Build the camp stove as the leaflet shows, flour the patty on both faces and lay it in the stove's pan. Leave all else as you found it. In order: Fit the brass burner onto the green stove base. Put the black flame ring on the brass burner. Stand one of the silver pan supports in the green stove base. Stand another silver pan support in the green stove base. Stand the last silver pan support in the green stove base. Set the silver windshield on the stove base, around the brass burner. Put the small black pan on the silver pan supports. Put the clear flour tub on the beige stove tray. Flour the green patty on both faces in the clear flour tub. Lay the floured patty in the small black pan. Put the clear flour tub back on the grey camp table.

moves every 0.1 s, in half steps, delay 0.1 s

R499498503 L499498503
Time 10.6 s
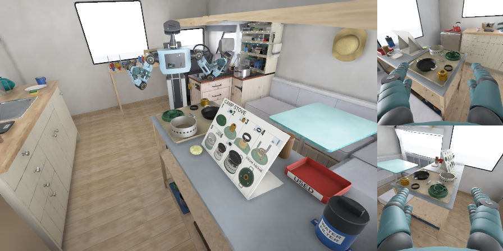C530 R399591618568527432432487428112t519434631i519566631m481566631r481434631e367635704 L556591650449524417416506553112t519566631i519434631m481434631r481566631e554634738

R501498502501500497500
R509494500502498490500
R523484498508494474500e506502493
R540472495514490454500e510504489
R553458491524484432500e514506483
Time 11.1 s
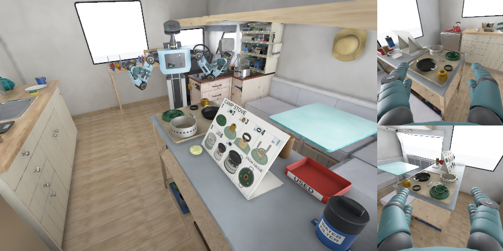C530 R401590618570524433433492427112t519434631i519566631m481566631r481434631e367635704 L556591650449524417416506553112t519566631i519434631m481434631r481566631e554634738

R564444491535478412500e522508477
R569428489548470393500e529508472
R570416486565458376500e535508467
R563406478583446362500e539508460
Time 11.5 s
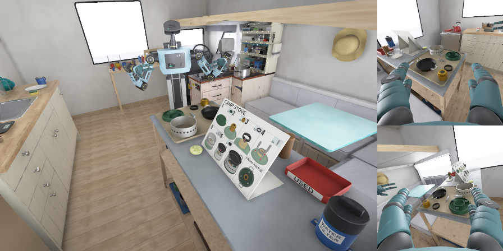C530 R411581616583500444447534422112t519434631i519566631m481566631r481434631e370636700 L556591650449524417416506553112t519566631i519434631m481434631r481566631e554634738

R553402467600432352500e546508455
R541408451618418344500e550506451
R535424427635400341500e554504449
R539452401647384340500e559500447
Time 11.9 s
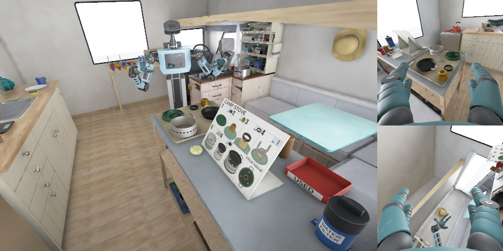C530 R421564612580454462526584452112t519434631i519566631m481566631r481434631e376637693 L556591650449524417416506553112t519566631i519434631m481434631r481566631e554634739

R554486377656370340500e563494445
R582524360664362343500e568490445
R622558357670356347500
R668584372672356350500 L499500503
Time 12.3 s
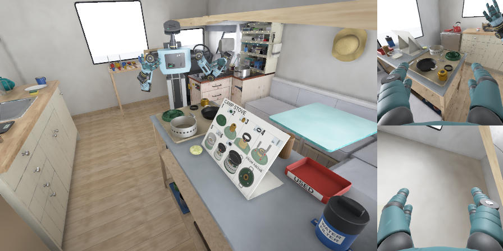C530 R428558592550427454581520555112t519434631i519566631m481566631r481434631e387636683 L556591650449524417416506553112t519566631i519434631m481434631r481566631e554634739

R715598399673360359500
R756600440672368370500
R783596487669380384500e596456446
R792588535668394405500e594448447
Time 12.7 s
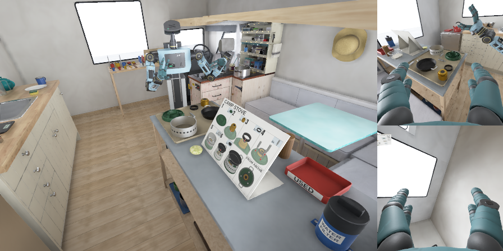C530 R460573572545449427492416554112t519434631i519566631m481566631r481434631e401632674 L557591650449524417415506553112t519566631i519434631m481434631r481566631e554634739

R781584573665412428500e585438446
R753586599659430453500e575428447
R709596610648452477500e562422448
R655608606636472500500e549420452
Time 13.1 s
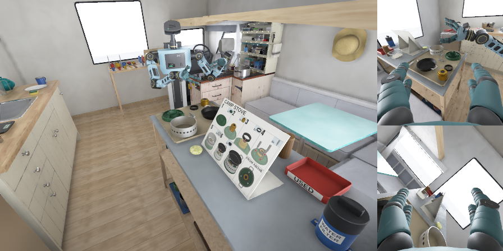C530 R508588579571491430445431453112t519434631i519566631m481566631r481434631e417624666 L557591650449524417416506553112t519566631i519434631m481434631r481566631e554634739

R598616592620492518500e537422455
R546614569603506530500e526426460
R508602547584518535500e519432465
R482584528566524534500e514440472
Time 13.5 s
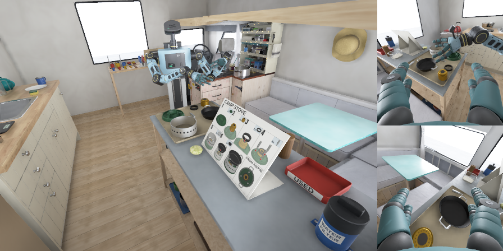C530 R530608595577538448452480414112t519434631i519566631m481566631r481434631e424612659 L557591650449524417416506553112t519566631i519434631m481434631r481566631e554634739

R470564516549524531500e511452480
R470542507532520523500e509464487
R479524503520514515500e507476492
hold
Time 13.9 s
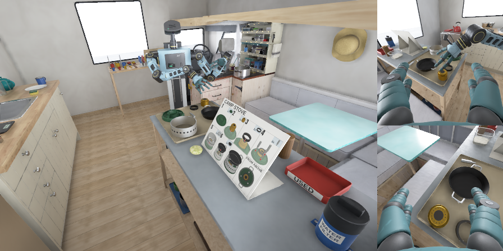C530 R526621599561566456443499418112t519434631i519566631m481566631r481434631e425604655 L557591650449524417416506553112t519566631i519434631m481434631r481566631e554634739

R495502502
hold
hold
hold
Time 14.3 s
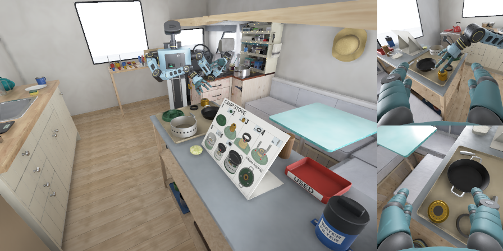C530 R525623599558570457440500420112t519434631i519566631m481566631r481434631e426602654 L557591650449524417416506553112t519566631i519434631m481434631r481566631e554634739

hold
hold
R495496504
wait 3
R500518504t500503500i500497500m500497500r500503500
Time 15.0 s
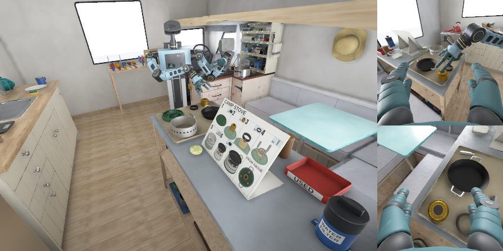C530 R525623599558570457440500420112t519434631i519566631m481566631r481434631e425602654 L557591650449524417416506553112t519566631i519434631m481434631r481566631e554634739

R503538507499500498500t500512500i500488500m500488500r500512500
R504556509t500512500
R501566508t500511500i500489500m500489500r500511500
R501570506t500503501i500494501m500494501r500506501
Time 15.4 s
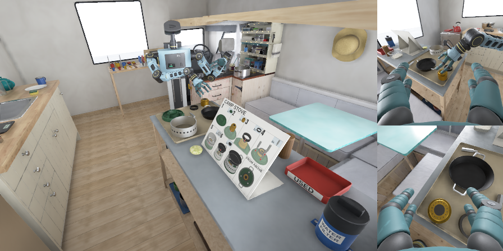C530 R526629600558569457440500420095t519445631i519556632m481556631r481444631e425605655 L557591650449524417416506553112t519566631i519434631m481434631r481566631e554634739

R500570504t500515501i500476501m500476501r500524501
R497564503t500504500i500494501m500494501r500506501
R496554502t500515500i500479500m500479500r500521500
R496534502t500494499i500509498m500509498r500491498
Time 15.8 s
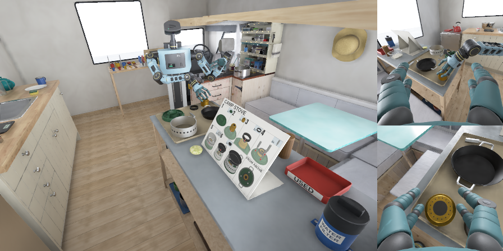C530 R526641600558569457440500420071t519455632i519542633m481542633r481458633e425609658 L557591650449524417416506553112t519566631i519434631m481434631r481566631e554634739

Ri500510498m500510498r500490498
Rm500512498r500488498
R499500503t500496499m500507499r500493499
Rm500502500r500498500
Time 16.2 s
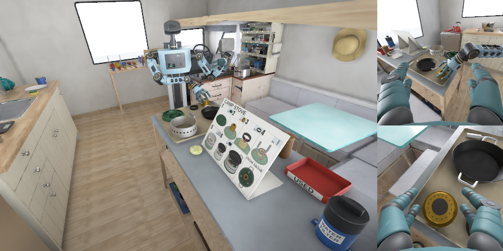C530 R526644600558569457440500420083t519450632i519549631m481550631r481450631e426611659 L557591650449524417416506553112t519566631i519434631m481434631r481566631e554634739

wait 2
Rm500486500r500514500
Rm500483501r500518501
Rm500483500
Rm500488499r500512499
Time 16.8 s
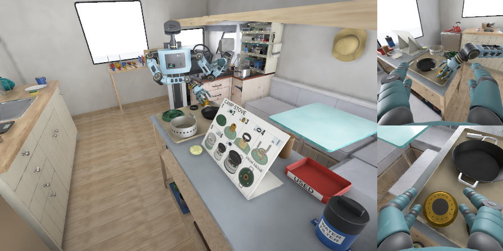C530 R526644600558569457440500420086t519449631i519551631m481543632r481457632e426611659 L557591650449524417416506553112t519566631i519434631m481434631r481566631e554634739

Rm500484498r500515498
Rm500483498r500516498
Rm500483499
Rr500516499
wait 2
R496478500
R489458494e492482486
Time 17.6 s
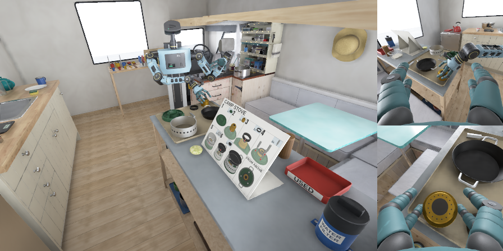C530 R526644600558569457440500420086t519449631i519551631m481540632r481459632e426611659 L557591650449524417416506553112t519566631i519434631m481434631r481566631e554634739

R463450477500508500500e476482480
R435456457500514500500
R410468442500520500500
R397480432500522500500
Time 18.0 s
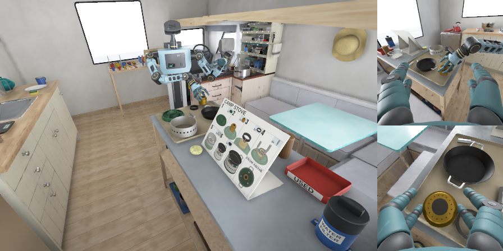C530 R519637595556569454437500423086t519449631i519551631m481540632r481459632e422609656 L557591650449524417416506553112t519566631i519434631m481434631r481566631e554634739

R394486429500524500500
R393488428500524500500
R393488428498526501500e448494486
R392488426498526501500e450490487
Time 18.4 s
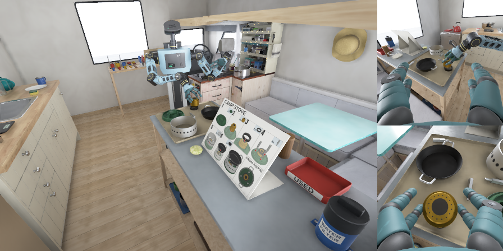C530 R502635583549569448427501432086t519449631i519551631m481540632r481459632e412610654 L557591650449524417416506553112t519566631i519434631m481434631r481566631e554634739

R392488426498526501500e453488488
R390490427500526500500
R390490427500524500500
R393488428500524500500
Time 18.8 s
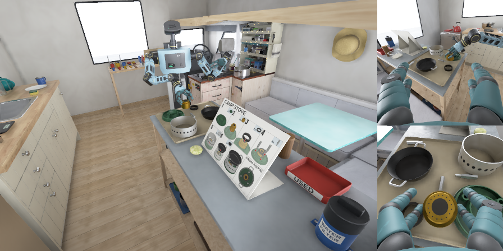C530 R483633570541569441418500443086t519449631i519551631m481540632r481459632e404608652 L557591650449524417416506553112t519566631i519434631m481434631r481566631e554634739

R396488429500524500500
R402488432498524501500
R416490446498520501500
R435494459498516501500
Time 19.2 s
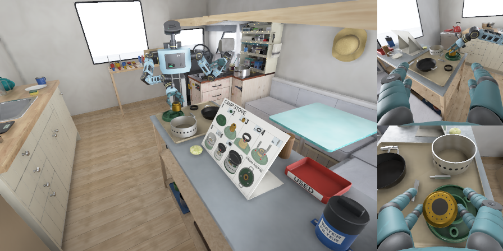C530 R466632558533569436411500455086t519449631i519551631m481540632r481459632e399606651 L557591650449524417416506553112t519566631i519434631m481434631r481566631e554634739

R461494476
R480496489
R490498498500502500500
R496498502
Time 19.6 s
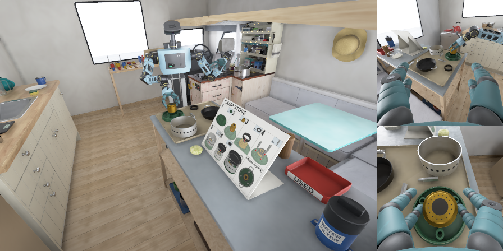C530 R460631554529569434408500460086t519449631i519551631m481540632r481459632e398605651 L557591650449524417416506553112t519566631i519434631m481434631r481566631e554634739

hold
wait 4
R502510504
R504520505502500499500e506498499
R504528505
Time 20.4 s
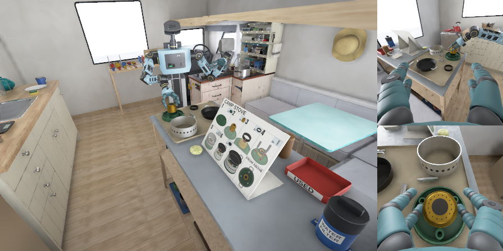C530 R460631554529569434408500460086t519449631i519551631m481540632r481459632e398605651 L557591650449524417416506553112t519566631i519434631m481434631r481566631e554634739

R502526504
R499526503
R497526503
R499526503
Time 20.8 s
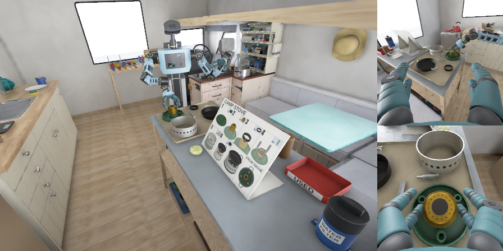C530 R461636554529570434408500460086t519449631i519551631m481540632r481459632e398606651 L557591650449524417416506553112t519566631i519434631m481434631r481566631e554634739

R499526503
hold
hold
hold
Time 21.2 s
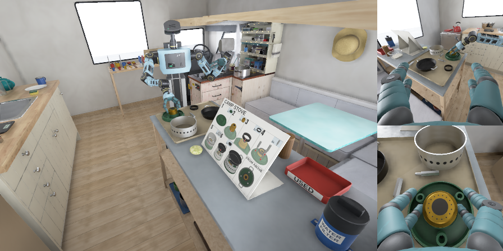C530 R461641554529570434408501460086t519449631i519551631m481540632r481459632e399607652 L557591650449524417416506553112t519566631i519434631m481434631r481566631e554634739

hold
Rt500499500m500509500r500491500
Rm500516499r500486499
Rm500519497r500482497
R496500502m500516497r500487498
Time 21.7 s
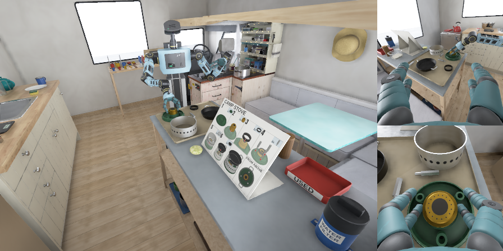C530 R461641554529570434408500460086t519449631i519551631m481545632r481455632e399607652 L557591650449524417416506553112t519566631i519434631m481434631r481566631e554634739

Rm500503499r500497499
Rm500497501r500503501
Rm500494501r500505501
hold
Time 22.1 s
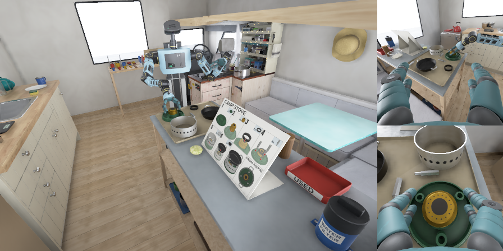C530 R461641554529570434408500460087t519448631i519551631m481556630r481445630e399607652 L557591650449524417416506553112t519566631i519434631m481434631r481566631e554634739

hold
R499476503t500501500m500498500r500502500
R502452505r500501500
R522434521500496500500
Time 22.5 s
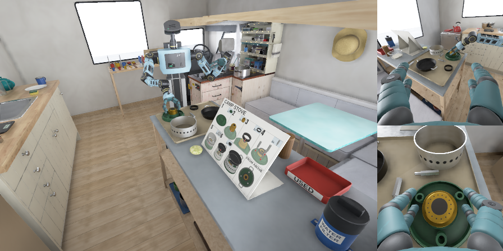C530 R461640554529570434408500460086t519448631i519551631m481552631r481448631e399607652 L557591650449524417416506553112t519566631i519434631m481434631r481566631e554634739

R547430540500490500500
R572440562500486500500e511492495
R588456574500484500500e519498498
R598480581500482500500e525506502
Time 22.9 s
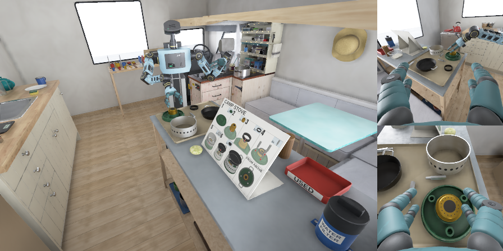C530 R467630559532570436410500456086t519449631i519551631m481551631r481449631e399605651 L557591650449524417416506553112t519566631i519434631m481434631r481566631e554634739

R599504585500480500500e532514508
R596532582500480500500e534522513
R590554578500482500500e534528518
R585568572500484500500
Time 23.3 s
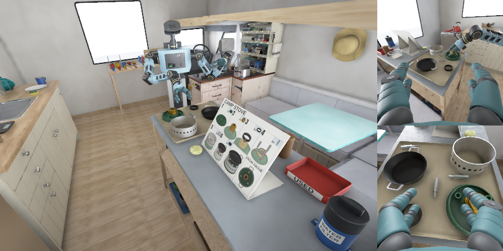C530 R484629573538570439415500447086t519449631i519551631m481551631r481449631e404607652 L557591650449524417416506553112t519566631i519434631m481434631r481566631e554634739

R578570566500484500500
R562562555500488500500
R546548545499490498500
R528528527
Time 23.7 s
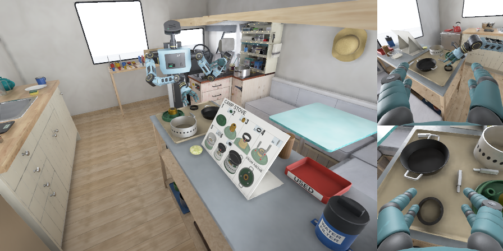C530 R498641584543570442420499440086t519449631i519551631m481551631r481449631e410612655 L557591650449524417416506553112t519566631i519434631m481434631r481566631e554634739

hold
R502504505
hold
hold
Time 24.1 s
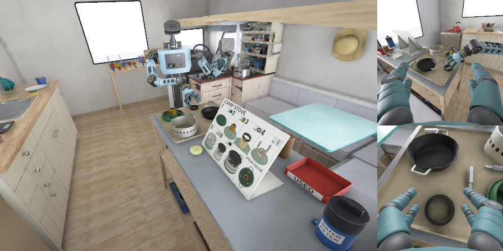C530 R502644587545569443422500438086t519449631i519551631m481551631r481449631e411614657 L557591650449524417416506553112t519566631i519434631m481434631r481566631e554634739

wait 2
R498500501
R498506501
R498510501
R498512501
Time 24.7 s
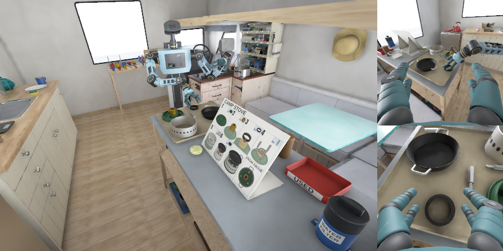C530 R502645587545569443422500438086t519449631i519551631m481551631r481449631e411614657 L557591650449524417416506553112t519566631i519434631m481434631r481566631e554634739

R501512502
R501512502
R498514501
R498514501
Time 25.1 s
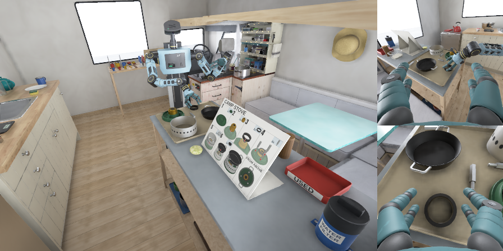C530 R502647587545569443422500438086t519449631i519551631m481551631r481449631e412615657 L557591650449524417416506553112t519566631i519434631m481434631r481566631e554634739

R498514501500498500500
R498512501
R496514502
R496514502
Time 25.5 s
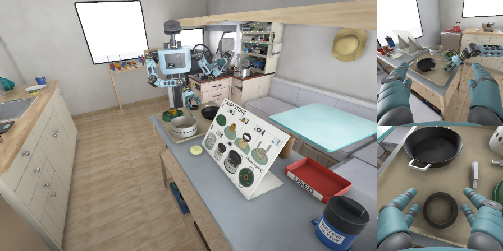C530 R502650587545569444422500437086t519449631i519551631m481551631r481449631e412616658 L557591650449524417416506553112t519566631i519434631m481434631r481566631e554634739

R496512502
R498508501
hold
R498498501
